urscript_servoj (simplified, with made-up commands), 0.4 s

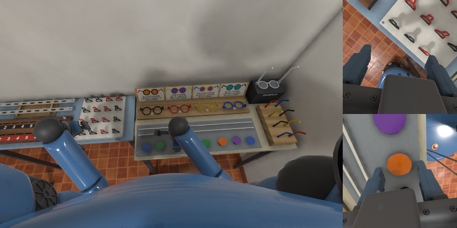R joints -35 -8 117 0 -110 123, 328 -45 42, 0 0 -100, -100 -2 0, 57. L joints 33 -8 136 0 -106 -1, 369 399 155, 32 20 -93, 53 -85 0, 94. Torso joints 700. Base. Camera 95 -4 801, 47 -3 -88, -6 -100 0
right: servoj([-0.6041, -0.1328, 2.0461, -0.0027, -1.9127, 2.1530])
right: rq_move(101)
left: servoj([0.5676, -0.1397, 2.3823, 0.0033, -1.8539, -0.0087])
left: rq_move(0)
set_torso([0.700])
set_base([0.000, 0.000, 0.0000])

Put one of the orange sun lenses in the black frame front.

right: servoj([-0.6016, -0.1338, 2.0336, -0.0008, -1.9001, 2.1639])
